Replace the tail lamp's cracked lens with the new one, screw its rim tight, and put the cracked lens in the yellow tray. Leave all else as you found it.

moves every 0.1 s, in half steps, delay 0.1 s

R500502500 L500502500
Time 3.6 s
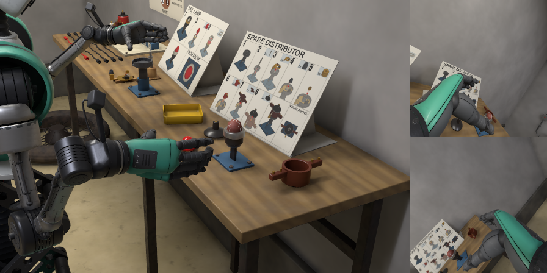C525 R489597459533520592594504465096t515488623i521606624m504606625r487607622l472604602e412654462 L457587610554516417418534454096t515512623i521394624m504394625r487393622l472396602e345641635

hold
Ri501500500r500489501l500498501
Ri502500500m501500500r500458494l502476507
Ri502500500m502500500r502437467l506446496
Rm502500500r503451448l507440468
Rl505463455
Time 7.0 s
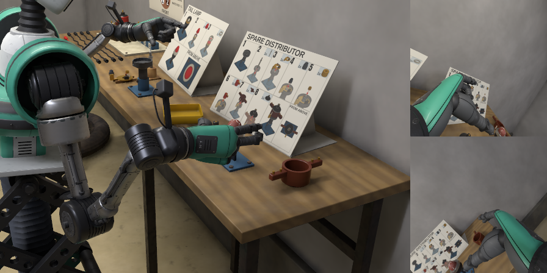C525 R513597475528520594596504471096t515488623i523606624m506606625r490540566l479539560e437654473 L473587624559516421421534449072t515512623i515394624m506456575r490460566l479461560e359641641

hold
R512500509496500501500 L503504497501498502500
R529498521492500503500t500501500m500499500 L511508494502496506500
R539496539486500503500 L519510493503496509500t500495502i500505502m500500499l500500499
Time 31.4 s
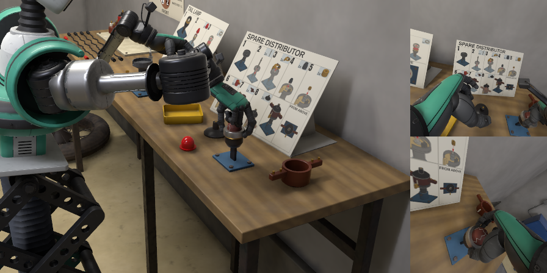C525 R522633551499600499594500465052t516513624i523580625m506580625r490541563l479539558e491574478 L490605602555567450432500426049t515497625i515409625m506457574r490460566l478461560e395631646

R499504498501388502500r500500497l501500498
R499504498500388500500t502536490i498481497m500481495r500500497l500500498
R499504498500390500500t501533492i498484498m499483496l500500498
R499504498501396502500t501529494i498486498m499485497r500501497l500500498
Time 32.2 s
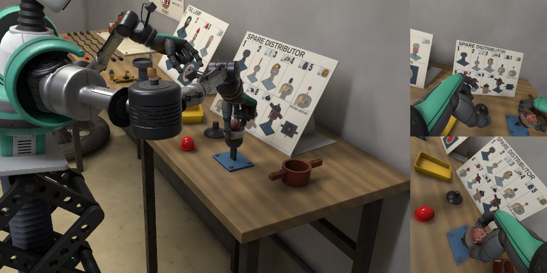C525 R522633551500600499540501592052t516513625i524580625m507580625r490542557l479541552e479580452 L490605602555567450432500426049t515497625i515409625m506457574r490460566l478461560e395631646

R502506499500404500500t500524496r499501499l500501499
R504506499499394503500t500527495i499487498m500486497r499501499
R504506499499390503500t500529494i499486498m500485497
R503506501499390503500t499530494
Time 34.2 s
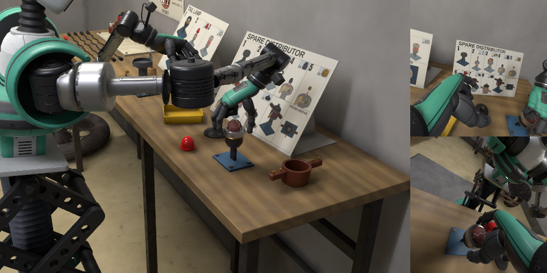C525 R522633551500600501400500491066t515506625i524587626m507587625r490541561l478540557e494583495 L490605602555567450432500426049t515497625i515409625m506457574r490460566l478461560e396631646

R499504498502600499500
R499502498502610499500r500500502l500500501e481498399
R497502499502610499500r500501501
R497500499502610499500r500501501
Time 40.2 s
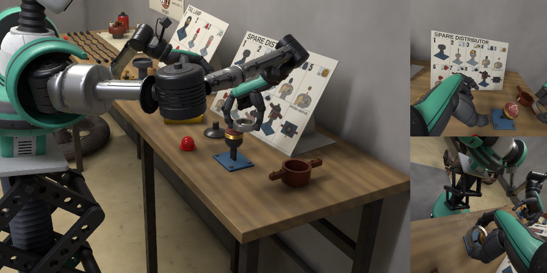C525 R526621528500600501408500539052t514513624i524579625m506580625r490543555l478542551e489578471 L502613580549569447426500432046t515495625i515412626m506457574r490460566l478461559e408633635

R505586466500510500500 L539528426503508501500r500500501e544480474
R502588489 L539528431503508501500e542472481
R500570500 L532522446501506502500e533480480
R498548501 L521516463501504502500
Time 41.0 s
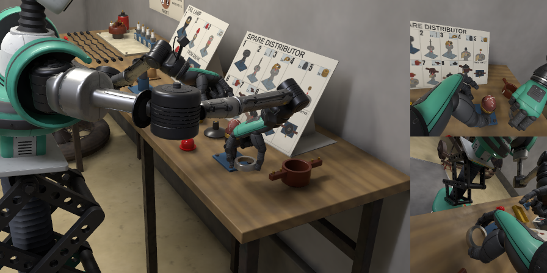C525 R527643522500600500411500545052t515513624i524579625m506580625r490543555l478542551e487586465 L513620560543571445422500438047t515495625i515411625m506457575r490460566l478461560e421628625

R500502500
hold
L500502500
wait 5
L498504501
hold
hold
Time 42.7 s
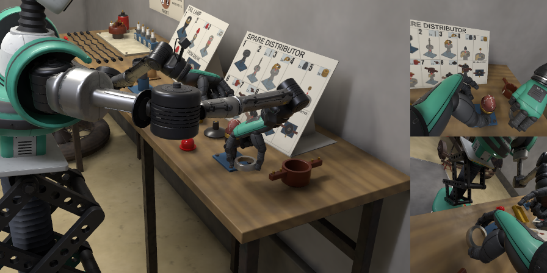C525 R528643522500600500411500545052t515513624i524579625m506580625r490543555l478542551e487586465 L514622559543571445422500438045t515495625i515413626m506457575r490460566l479461560e421629624

L519528482t500497500i500504500
L520528484i500504500
L520528484t500497500i500504500
L518526485t500497500i500503500
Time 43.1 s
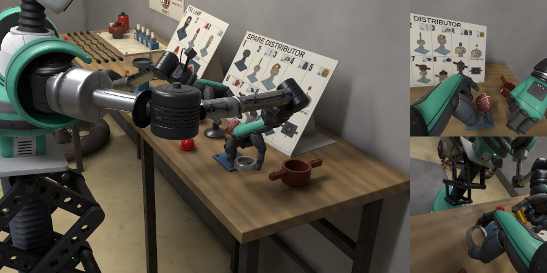C525 R528643522500600500411500545052t515513624i524579625m506580625r490543555l478542551e487586465 L519628556543571444421500439039t516491625i515418626m506457574r490460566l479461560e422630621

L512518487
L504510494t500497500
L500504500t500499500i500502500
Lt500493499i501509499m500500499r500499499l500500499
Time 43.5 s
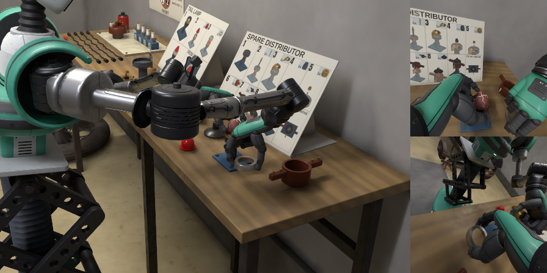C525 R528643522500600500411500545052t515513624i524579625m506580625r490543555l478542551e487586465 L522631553543571444421500438035t515488625i515421626m506457574r490460566l479461560e422631618

Lt500497500i500505500m500500501r500500501l500500499
Lt500493500i500508500m500500501r500500501l499500500
Lt500489500i500510500l500500501
Lt500489500i500505500
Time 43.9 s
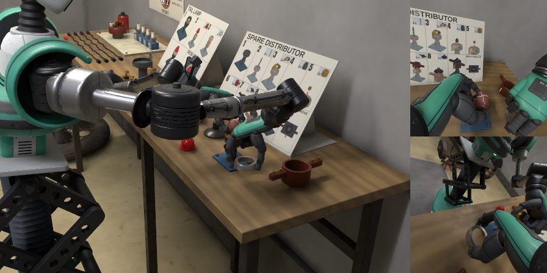C525 R528643522500600500411500545052t515513624i524579625m506580625r490543555l478542551e487586465 L521631553544571444421500438026t515483625i515427625m506457574r490460566l479461559e422631618

Lt500498499i500503499l501500500
Lt500490497i501513496m500500498r500500498l500500498
Lt501482495i503522493m500500497r500500497l501500497
Lt502478494i503522493m500500497r500500497
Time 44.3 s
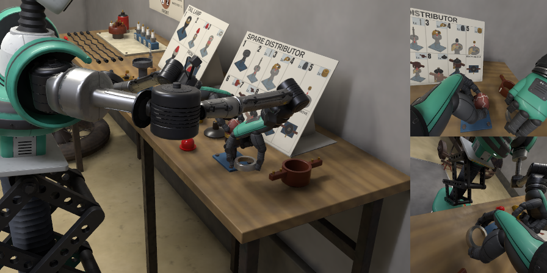C525 R528643522500600500411500545052t515513624i524579625m506580625r490543555l478542551e487586465 L521631553544571444421500438021t515479624i515431625m506457574r490460566l479461559e422631618

Lt502477494i503522493m500500497r500500497l501499497
Lm500500497r500500497
Rt503540488 Lm500500497r500500497l500500498
Lm500500497r500500497l500500498
hold
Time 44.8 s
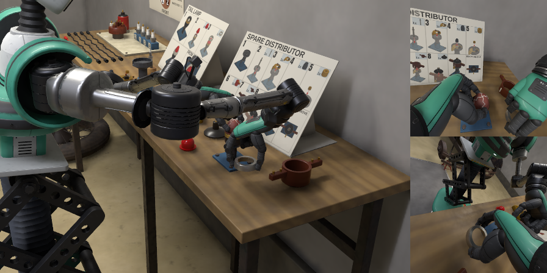C525 R528643522500600500411500545052t515513624i524579625m506580625r490543555l478542551e487586465 L522631553544571444421500438019t515478624i515432625m507456568r490460561l479460555e422631618

L500490500m500500497r500499497l500499498
L500472500e514482503
L493452511500498500500m500500497l500499498
L484440531503492503500m500499498r499499499
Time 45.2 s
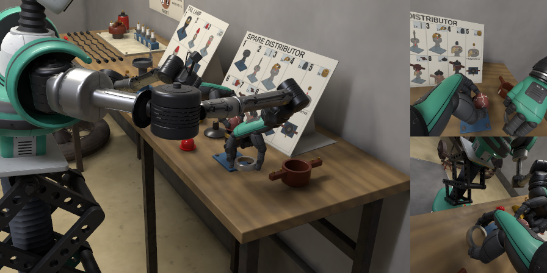C525 R528643522500600500411500545052t515513624i524579625m506580625r490543555l478542551e487586465 L522627554544571445421500438019t515478624i515432625m507456565r491459558l479459552e423629619

L472448559505488507500
L462474584505482509500e485490541
L456496597508478510500m500499499r500499499l500499499e473496550
L456502601508478510500e469498549
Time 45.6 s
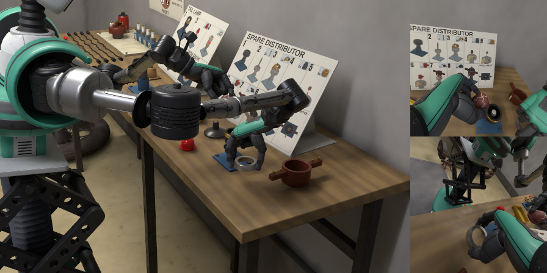C525 R528643522500600500411500545052t515513624i524579625m506580625r490543555l478542551e487586465 L515618568546575452429499430020t515478624i515432625m507455563r490459557l478459551e423626624

L456504601508478512500e466498548
L456504601508478512500e466496546
L456504601508478512500e466496546
L454506602508478512500e463494545
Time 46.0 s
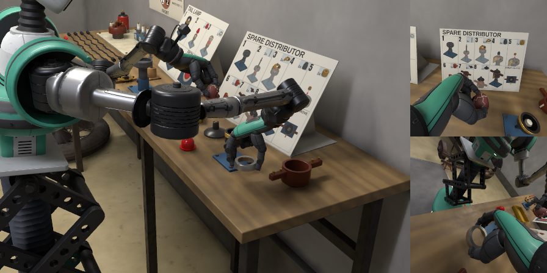C525 R528643522500600500411500545052t515513624i524579625m506580625r490543555l478542551e487586465 L505619590547581464441498419020t515478624i515432625m507455563r490458556l478458551e415626635

L456506601508476512500e462492541
L456504603508476510500e459490540
L457514598506478511500e455494540
L459532593506480511500
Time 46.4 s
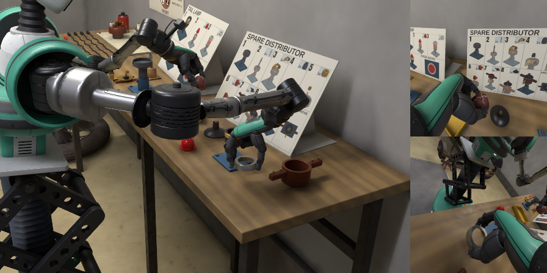C525 R528643522500600500411500545052t515513624i524579625m506580625r490543555l478542551e487586465 L495619612546586476456499410020t515478624i515432625m507455563r490458556l478458551e406625644

L466554578506482511500
L477574553505488507500
L487576528503492503500
L493558511
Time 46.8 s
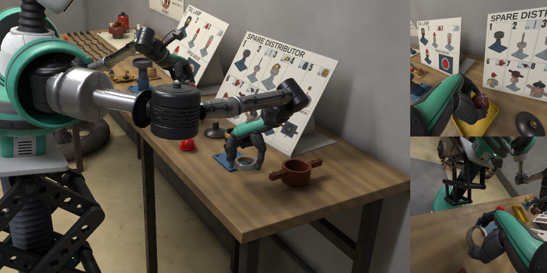C525 R528643522500600500411500545052t515513624i524579625m506580625r490543555l478542551e487586465 L489632627543589484466499406020t515478624i515432625m507455563r490458556l478458551e394627650

L499536503
L500520500t501478494i504522493r500499500
L500510500
hold
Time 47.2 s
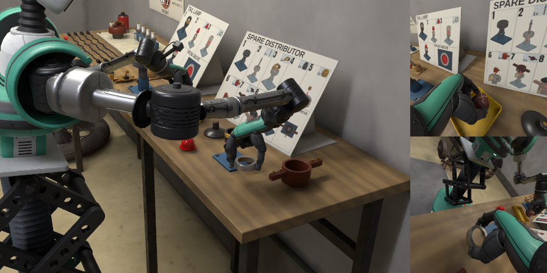C525 R528643522500600500411500545052t515513624i524579625m506580625r490543555l478542551e487586465 L488639628543589485467500406020t515478624i515432625m507455563r490457556l478458551e390630649

hold
hold
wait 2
L498522501e492498503
L499542503
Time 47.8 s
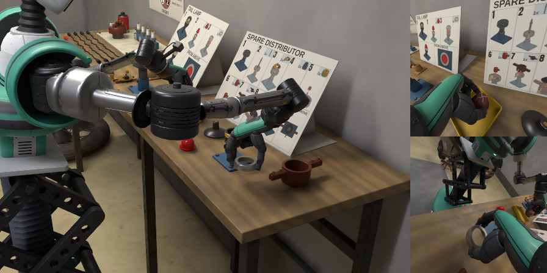C525 R528643522500600500411500545052t515513624i524579625m506580625r490543555l478542551e487586465 L488639628543589485467500406020t514478624i516432625m507455563r490457556l478458551e390630649

L499550503
L500548500
L500538500
L500526500t503483496i502517495
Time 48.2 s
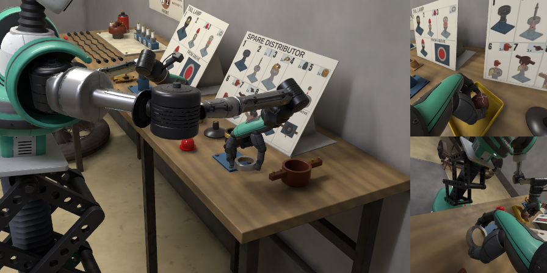C525 R528643522500600500411500545052t515513624i524579625m506580625r490543555l478542551e487586465 L488648628543589485467500406020t514478624i516432625m507455563r490457556l478458551e386632649

L500516500t501494499i501506499
Lt500501500i500499500
Lt499501500i500499500
R500502500 Lt499502500i500499500
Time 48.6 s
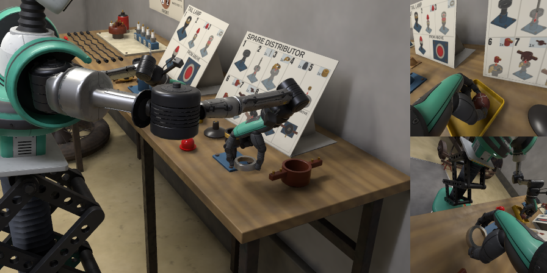C525 R527643522500600500411500545052t515513624i524579625m506580625r490543555l478542551e487586465 L488652628543589485467500406022t515479624i516430625m507455563r490457556l478458551e385633648

Lt500502500i500498500
Lt500504500i500495500m500501502r500501501l500501501
Li500495500m500501505r500500503l501503503
Lt501502500m500500506r500501504l500501504
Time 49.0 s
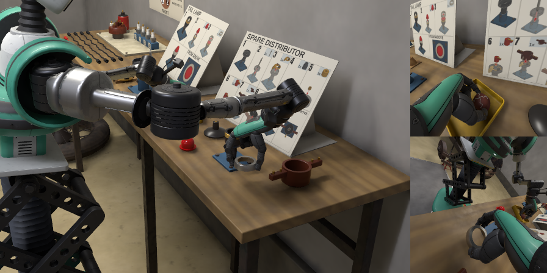C525 R528643522500600500411500545052t515513624i524579625m506580625r490543555l478542551e487586465 L488652628543589485467500406026t514482624i516427625m507455563r490457556l478458551e385633648

Lt501500500i499498500m500500506r500502507l501502504
Lm500500506l500501505
Lm500501505r500501505
Lr500500502l500499503
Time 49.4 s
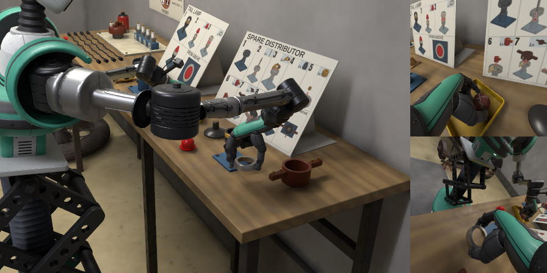C525 R528643522500600500411500545052t515513624i524579625m506580625r490543555l478542551e487586465 L488652628543589485467500406029t515484624i515423625m507456571r490460563l479461556e385633648

Lr500500501l501500502
hold
L500500500i500499500
L498484501
L497464499t500501500i500499500
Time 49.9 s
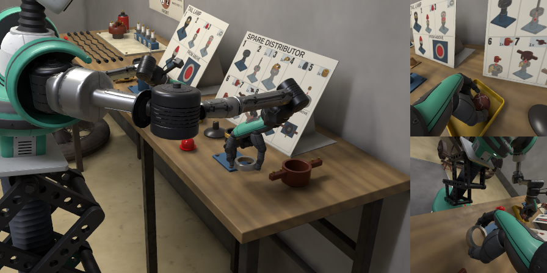C525 R528643522500600500411500545052t515513624i524579625m506580625r490543555l478542551e487586465 L488652628543589485467500406029t515484624i515423625m507456574r490460566l479461560e385633648

L499444496e522482509
L498432488500504500500t500503500i500497500e527478510
L492442460496512495500
L486462431492520490500
